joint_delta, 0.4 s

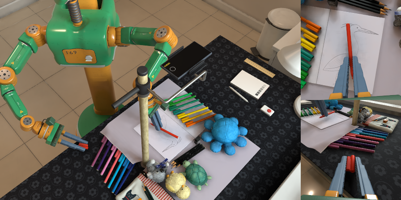R joints 80 27 -108 65 -9 36 -96, 472 40 761, 18 89 -42, 98 -20 0, 19. L joints -41 124 29 107 90 -69 -80, 385 339 777, 18 28 -94, 86 -50 1, 8. Torso joints 621. Camera 1017 323 1810, -60 -2 -80, -2 100 0

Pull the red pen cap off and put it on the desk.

R503499499501500499503481 L499500500500499501501492
